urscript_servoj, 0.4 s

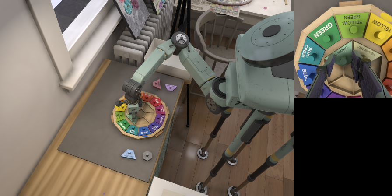R joints 51 109 -87 116 -72 85 49, 654 69 59, 0 0 -100, 27 -96 0, 38. Torso joints 590. Base. Camera 492 725 1172, 8 -57 -82, -99 -16 2
servoj([0.8849, 1.8948, -1.5113, 2.0175, -1.2567, 1.4819, 0.8558])
rq_move(173)
set_torso([0.590])
set_base([0.000, 0.000, 0.0000])

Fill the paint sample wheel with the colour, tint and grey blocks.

servoj([0.9327, 1.9044, -1.4602, 1.9929, -1.2232, 1.5275, 0.7359])
set_base([0.000, 0.000, 0.0001])
